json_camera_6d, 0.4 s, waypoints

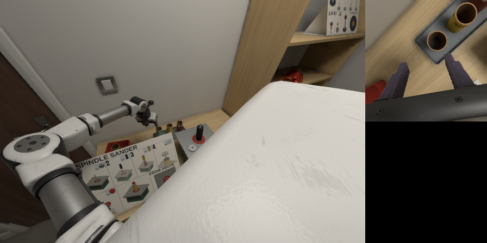R -201 23 785, 6 47 88, 99 5 -10, 59. Base. Camera 704, 0 -75 -66
{"arm": {"position": [-0.201, 0.023, 0.785], "rotation": [0.093, -0.880, 0.466, 0.994, 0.052, -0.101], "gripper": 0.059}, "base": [0.000, 0.000, 0.000]}

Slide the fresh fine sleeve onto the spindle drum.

{"arm": {"position": [-0.083, 0.006, 0.857], "rotation": [0.410, -0.849, 0.334, 0.891, 0.295, -0.344], "gripper": 0.059}, "base": [0.000, 0.000, 0.000]}
